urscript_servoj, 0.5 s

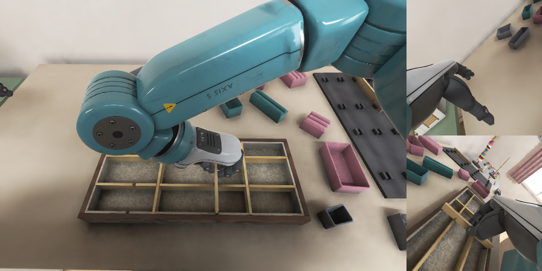R joints 120 -7 -101 105 -69 113 19, 366 -26 63, 6 -5 -100, 3 -100 5, 0, tips 15 38 124, 21 53 125, 4 52 125. L joints 15 71 29 125 72 -91 24, 456 427 126, 0 0 -100, -100 0 0, 96, tips 15 12 123, 21 -106 124, 4 -106 125. Torso joints 172. Base. Head 0 54. Camera 203 0 394, 59 0 -81, 0 -100 0
servoj([2.0971, -0.1215, -1.7570, 1.8384, -1.1998, 1.9779, 0.3350]) # right
rq_move(255) # right
set_thumb([0.015, 0.038, 0.124]) # right
set_index([0.021, 0.053, 0.125]) # right
set_middle([0.004, 0.052, 0.125]) # right
servoj([0.2656, 1.2374, 0.5084, 2.1750, 1.2641, -1.5925, 0.4163]) # left
rq_move(0) # left
set_thumb([0.015, 0.012, 0.123]) # left
set_index([0.021, -0.106, 0.124]) # left
set_middle([0.004, -0.106, 0.125]) # left
set_torso([0.172])
set_base([0.000, 0.000, 0.0000])
set_head([0.0002, 0.9408])

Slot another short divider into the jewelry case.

servoj([2.0900, -0.1195, -1.7550, 1.8491, -1.2126, 1.9791, 0.3077]) # right
set_thumb([0.016, 0.055, 0.118]) # right
set_index([0.021, 0.043, 0.121]) # right
set_middle([0.005, 0.045, 0.121]) # right
servoj([0.2673, 1.2391, 0.5099, 2.1751, 1.2662, -1.5938, 0.4169]) # left
set_base([0.000, 0.000, -0.0002])
